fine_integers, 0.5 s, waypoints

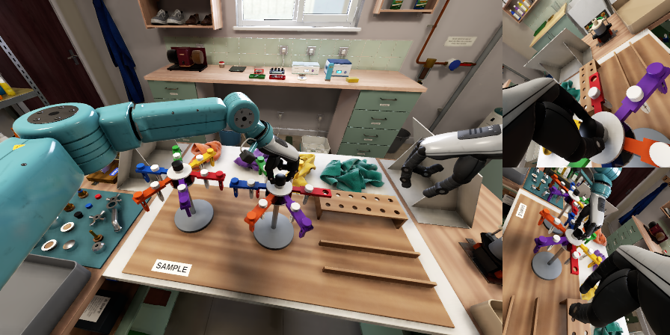R 420 -274 371, 0 0 -100, 54 84 0, 9, tips 15 29 124, 15 64 125, 6 43 74. L 506 -18 274, 0 1 -100, -34 94 1, 14, tips 16 -27 124, 15 -67 125, 7 -44 64. Base. Head 8 41. Camera 132 11 631, 75 10 -65, 14 -99 0
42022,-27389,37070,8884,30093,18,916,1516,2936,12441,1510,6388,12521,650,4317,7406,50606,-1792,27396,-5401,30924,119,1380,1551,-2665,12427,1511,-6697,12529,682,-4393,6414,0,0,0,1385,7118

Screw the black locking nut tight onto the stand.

42031,-27356,37080,8881,30096,13,908,1516,2924,12440,1470,6438,12509,642,4319,7370,50735,-1750,27380,8299,30257,81,0,1514,-2878,12378,1565,-6407,12475,682,-4495,6231,-3,-7,0,1385,7118
